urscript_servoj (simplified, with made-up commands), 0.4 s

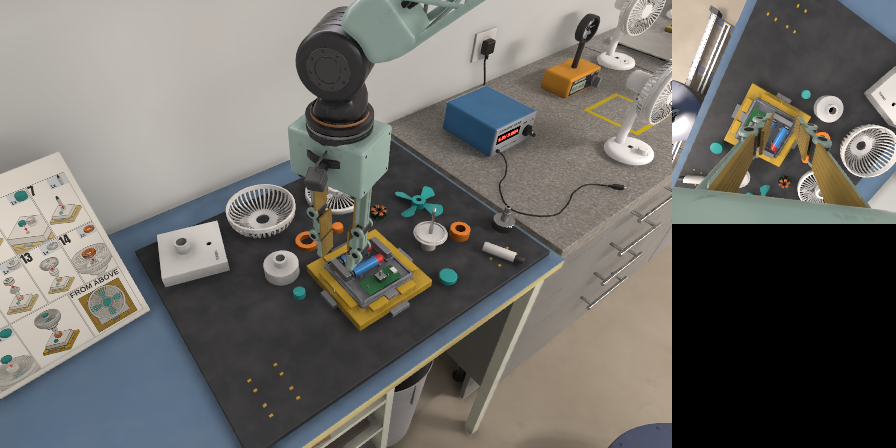R joints 53 42 89 0 48 105, 542 -687 108, 1 -2 -100, 38 -92 2, 44. Torso joints 53. Camera 850 -235 689, -40 -60 -69, -82 57 -2
servoj([0.9282, 0.7256, 1.5526, -0.0078, 0.8462, 1.8247])
rq_move(191)
set_torso([0.053])

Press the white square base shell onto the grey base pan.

servoj([0.9154, 0.8497, 1.2886, -0.0143, 0.9320, 1.2905])
